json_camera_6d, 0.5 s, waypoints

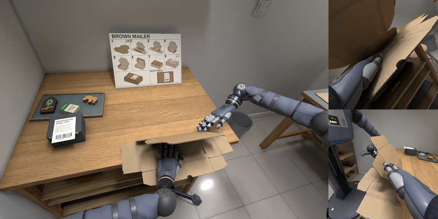R 250 108 707, -7 98 17, -93 0 -37, 30, tips 55 104 74, 28 145 95, 5 154 101, -17 145 98, -40 121 88. L 25 254 688, -4 38 93, -17 91 -38, 30, tips 55 -104 74, 27 -143 97, 5 -154 101, -18 -145 97, -40 -123 85. Base. Camera 1437, 11 -71 -70
{"right": {"position": [0.250, 0.108, 0.707], "rotation": [0.366, 0.179, -0.913, -0.928, 0.001, -0.372], "gripper": 0.030, "thumb": [0.055, 0.104, 0.074], "index": [0.028, 0.145, 0.095], "middle": [0.005, 0.154, 0.101], "ring": [-0.017, 0.145, 0.098], "little": [-0.040, 0.121, 0.088]}, "left": {"position": [0.025, 0.254, 0.688], "rotation": [0.984, 0.176, -0.030, -0.175, 0.909, -0.378], "gripper": 0.030, "thumb": [0.055, -0.104, 0.074], "index": [0.027, -0.143, 0.097], "middle": [0.005, -0.154, 0.101], "ring": [-0.018, -0.145, 0.097], "little": [-0.040, -0.123, 0.085]}, "base": [0.000, 0.000, 0.000]}

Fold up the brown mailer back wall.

{"right": {"position": [0.214, 0.128, 0.737], "rotation": [0.346, 0.270, -0.899, -0.935, 0.018, -0.355], "gripper": 0.029, "thumb": [0.055, 0.104, 0.074], "index": [0.026, 0.144, 0.097], "middle": [0.004, 0.153, 0.102], "ring": [-0.017, 0.145, 0.098], "little": [-0.040, 0.123, 0.085]}, "left": {"position": [0.024, 0.260, 0.692], "rotation": [0.984, 0.176, -0.031, -0.172, 0.893, -0.415], "gripper": 0.015, "thumb": [0.055, -0.104, 0.074], "index": [0.027, -0.139, 0.101], "middle": [0.004, -0.148, 0.108], "ring": [-0.017, -0.140, 0.102], "little": [-0.040, -0.122, 0.085]}, "base": [0.000, 0.000, 0.000]}
